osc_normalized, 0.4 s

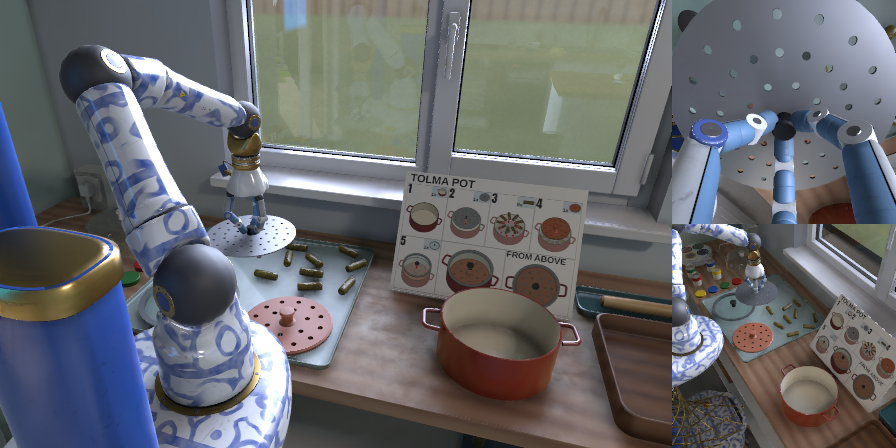R 465 127 186, 1 1 -100, 55 -84 -1, 13, tips 0 -15 146, 13 8 146, -11 6 145. Base. Camera -427 -357 702, 85 27 -45, 30 -95 1

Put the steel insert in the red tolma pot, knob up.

[-0.322, -0.413, 0.220, 0.003, -0.009, -0.049, 1.00, 0.000, 0.000, 0.000, 0.000, 0.000, 0.000, 0.000, 0.000, 0.000, 0.000, 0.000, 0.000]
